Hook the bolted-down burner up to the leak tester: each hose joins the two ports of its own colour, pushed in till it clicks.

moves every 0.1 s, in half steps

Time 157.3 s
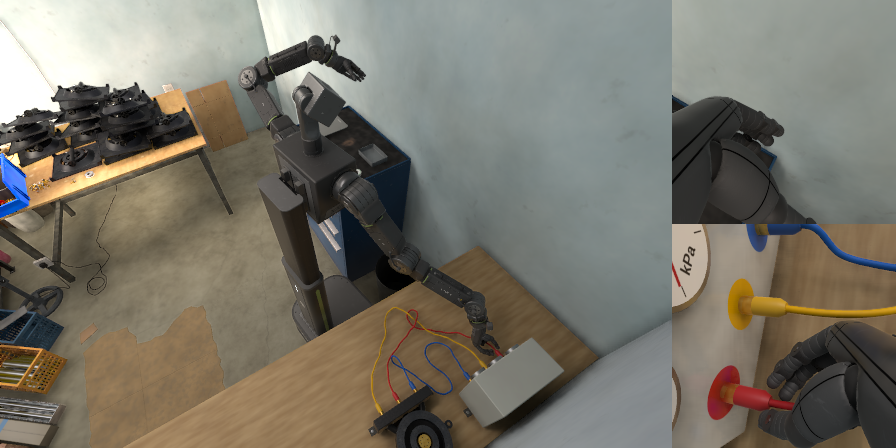C550 R623809349577550461437570466022t512522605i520557606m505555606r492535553l482533548e545747412 L514655574566554447461465415080t513510603i518411604m503411605r489410602l476412586e405651573

R489480508494500515500t500490500l500500502
R485464516491500521500t500496500i500504500m500505500r500500502l500500502
R485446522490500523500
R477428535491504517500r500499501l500499501e488516551
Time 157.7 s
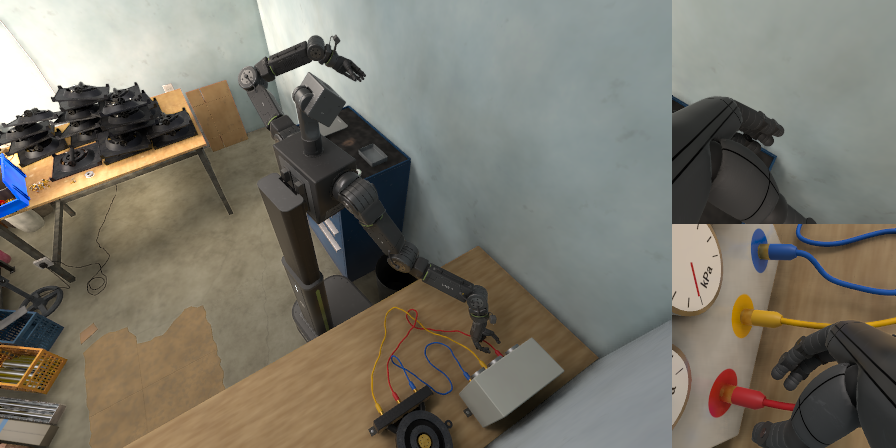C550 R621803351571557459430561463036t512515605i520564606m505563605r492535555l482533550e545749415 L514655574566554447461465415080t513510603i518411604m503411605r489410602l476412586e405651573

R469414546495510509500e491516584
R455408556497520504500e501510617
R446406563500528500500e514496638
R437410569500536500500e526476648
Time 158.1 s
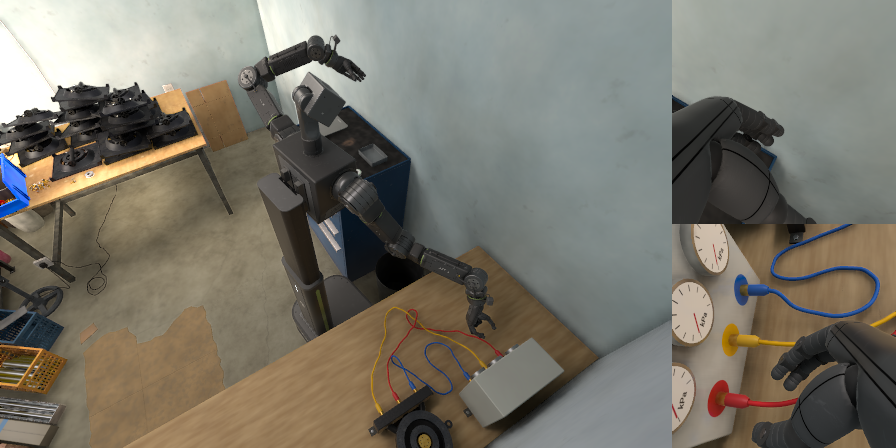C550 R614788360566558451425559470036t512515605i520563606m505563605r492534555l482532550e544751431 L514655574566554447461465415080t513510603i518411604m503411605r489410602l476412586e405651573

R434416573500542500500e532456648
R437428569500544502500e536444635
R444438560500542502500e535438615
R454452550500536502500e528446585
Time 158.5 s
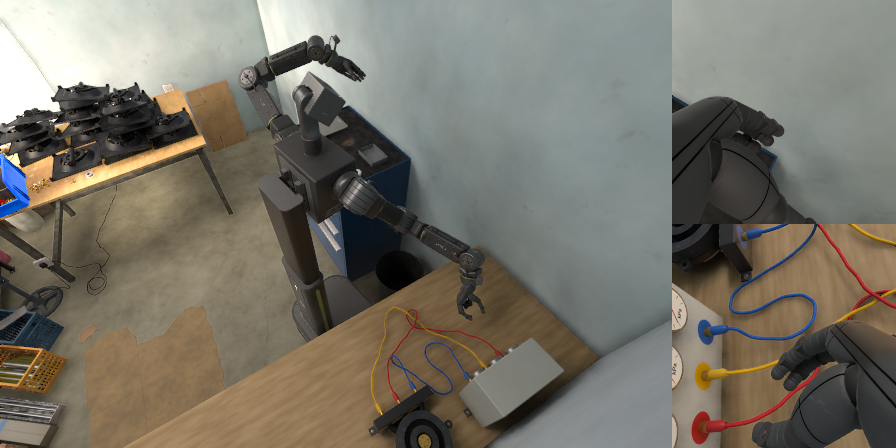C550 R604777371553558438420559488036t512515605i520563606m505563605r492534555l482532550e549743454 L514656574566554447461465415080t513510603i518411604m503411605r489410602l476412586e405651573

R464462537500530502500e521454562
R479478521e515470537
hold
R496496501
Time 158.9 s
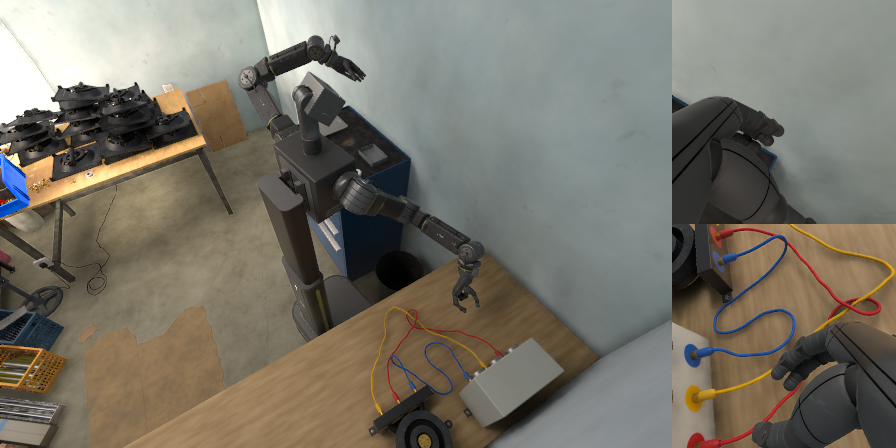C550 R601773375546558433419559495036t512515605i520563606m505563605r492534555l482532550e552737461 L514655574566554447461465415080t513510603i518411604m503411605r489410602l476412586e405652573

R498498500500502500500
hold
hold
hold
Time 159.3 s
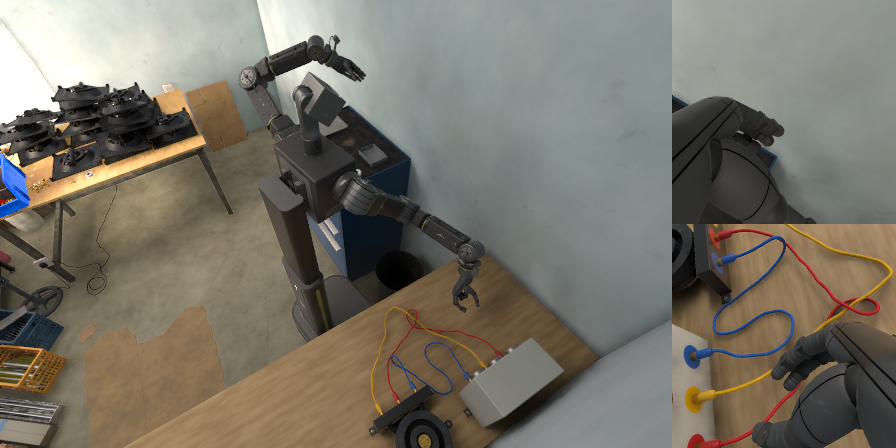C550 R600773375546558433419559496036t512515605i520563606m505563605r492534555l482532550e552737462 L514655574566554447461465415080t513510603i518411604m503411605r489410602l476412586e405652573

hold
hold
hold
